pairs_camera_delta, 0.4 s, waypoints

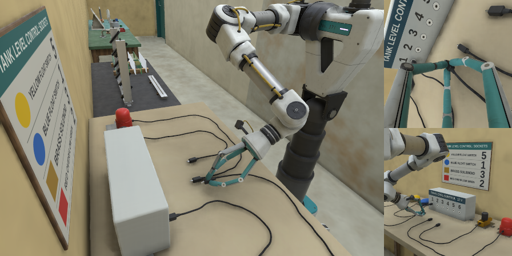R 54 152 680, -79 60 6, 51 61 60, 7, tips 0 -7 197, 11 4 198, -11 4 199. Base. Camera 535, 3 -85 -53

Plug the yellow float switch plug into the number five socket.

position x=-57 y=-81 z=+40 rotation rx=-0.6 ry=-1.7 rz=+0.7 grip=-7 thumb thumb_x=+0 thumb_y=+7 thumb_z=-2 index index_x=-18 index_y=-7 index_z=-7 middle middle_x=+18 middle_y=-8 middle_z=-8 | base forward=+0 left=+0 turn_left=+0.0
